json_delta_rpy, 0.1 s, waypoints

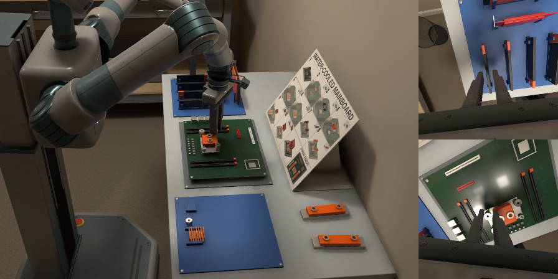R 493 40 920, 0 0 -100, -45 -89 0, 21. L 404 424 923, 0 0 -100, 11 -99 0, 23. Base. Camera 444 -1229 1863, 2 79 -61, 100 0 4

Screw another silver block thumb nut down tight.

{"right": {"position": {"x": -0.7, "y": 0.9, "z": 0.2}, "rotation": {"roll": 0.4, "pitch": -0.2, "yaw": 45.8}}, "left": {"position": {"x": -0.4, "y": 1.2, "z": -0.5}}, "base": {"forward": -0.1, "left": -0.3, "turn_left": 0.0}}
